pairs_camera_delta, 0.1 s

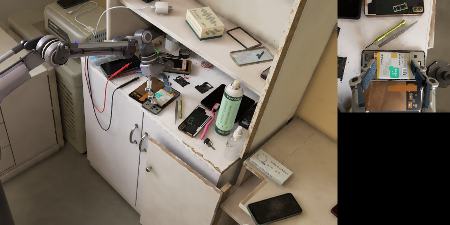R -27 -66 1540, 27 85 45, -61 51 -60, 77. Camera 1071, 10 -70 -71

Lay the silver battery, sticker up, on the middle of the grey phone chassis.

position x=-1 y=+4 z=+5 rotation rx=-0.1 ry=-0.3 rz=+0.2 grip=-5
